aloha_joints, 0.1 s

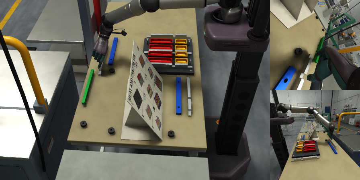R joints 0 95 -41 42 -85 -70 32, 701 -40 911, 29 0 -96, 1 100 0, 51, tips 15 2 125, 15 92 125, 6 43 74, -10 40 66, -21 39 59. Torso joints 932. Base. Camera 342 1354 2058, 9 -71 -70, -100 -9 -3
[0.000, 1.661, -0.710, 0.736, -1.484, -1.221, 0.555, 0.53, 0.015, 0.002, 0.125, 0.015, 0.092, 0.125, 0.006, 0.043, 0.074, -0.010, 0.040, 0.066, -0.021, 0.039, 0.059, 0.932, 0.000, 0.000, 0.000]

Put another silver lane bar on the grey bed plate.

[0.011, 1.693, -0.706, 0.700, -1.480, -1.207, 0.558, 0.53, 0.015, 0.001, 0.125, 0.015, 0.092, 0.125, 0.007, 0.043, 0.074, -0.010, 0.040, 0.065, -0.022, 0.039, 0.060, 0.932, 0.000, 0.000, 0.000]
